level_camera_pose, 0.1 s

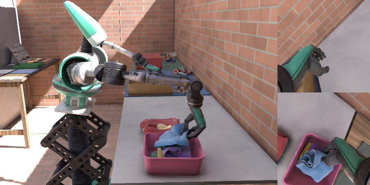R 189 477 1065, -58 80 13, 78 60 -17, 0, tips 8 34 124, 22 46 124, 4 50 126, -13 48 122, -27 49 109. L 120 445 1894, 22 97 -5, -95 22 22, 33, tips 15 -23 124, 21 -70 125, 4 -71 125, -12 -71 121, -27 -73 109. Base. Camera 600, -1 27 96, 100 2 0
R547619516442580513578560483000t500500500i500500500m500500500r500500500l500500500 L530611723522597495405522522033t500500500i500500500m500500500r500500500l500500500 B500500500

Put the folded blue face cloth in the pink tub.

R547620517439577517575563480000t512540481i497481490m501487493 L530611724522597495405522522033m500499500r500501500l499500500
